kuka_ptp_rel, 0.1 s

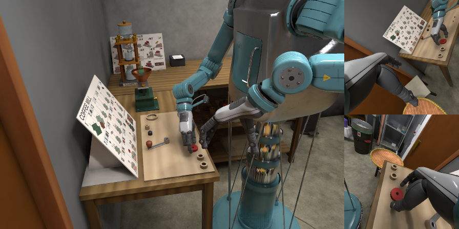R joints 22 17 -54 94 45 -58 -14, 327 24 29, -19 9 -98, 43 90 0, 35, tips 15 12 125, 15 81 126, 7 43 75. L joints 117 111 -126 138 74 -50 0, 309 350 241, 0 0 -100, -86 50 0, 96, tips 15 12 123, 21 -106 124, 4 -106 125. Torso joints 390. Base. Camera 509 822 588, -12 -88 -46, -99 16 -5

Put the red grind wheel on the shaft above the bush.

R: PTP_REL {A1 -0.01, A2 -0.08, A3 -0.04, A4 -0.26, A5 0.01, A6 0.18, A7 -0.14}
R: GRIP(30.0)
R: SET_index({index_x 0.0, index_y -0.9, index_z 0.0})
